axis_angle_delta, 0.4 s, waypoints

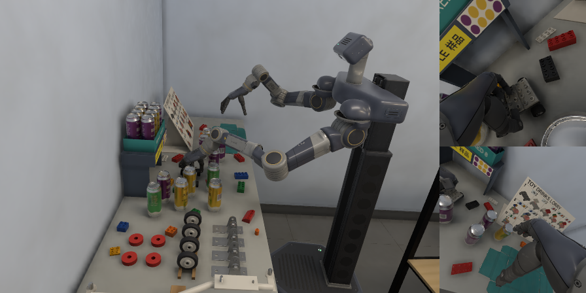R 517 -222 1067, 0 0 -100, 100 0 0, 96, tips 15 -12 123, 21 106 124, 4 106 125, -13 107 122, -28 104 102. L 685 75 857, 3 -2 -100, -100 -2 -3, 20, tips 17 -23 106, 17 -70 107, 6 -45 63, -10 -43 56, -22 -42 51. Base. Camera 498 1310 1568, 5 -91 -42, -99 -8 6

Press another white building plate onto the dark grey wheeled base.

right position: 0.1 0.1 0.0; rotation: -0.80 0.60 -0.02 0.1
left position: -0.4 0.4 -1.6; rotation: 0.30 0.71 0.64 0.4; gripper: 0.5; thumb: 0.0 -0.5 -0.2; index: 0.1 0.7 -0.2; middle: 0.0 0.0 0.0; ring: 0.0 0.0 0.0; little: 0.1 0.1 0.1
